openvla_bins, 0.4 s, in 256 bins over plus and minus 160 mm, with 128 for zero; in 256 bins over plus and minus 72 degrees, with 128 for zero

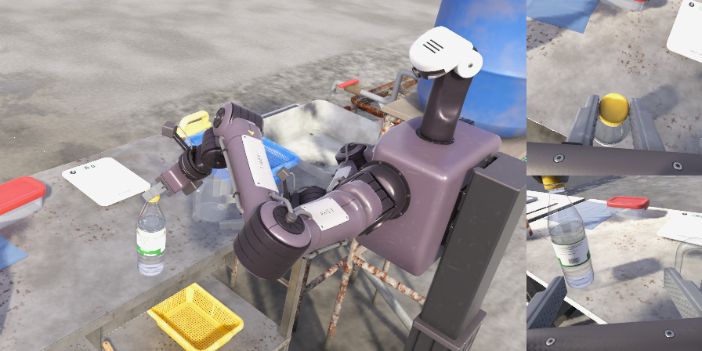R -85 86 1275, -99 9 12, 6 -50 86, 100. L -237 34 1158, -72 42 55, 37 -43 82, 31. Camera 873, 12 -85 -51

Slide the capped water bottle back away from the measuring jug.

128 128 128 128 128 128 232 112 142 105 128 128 128 57
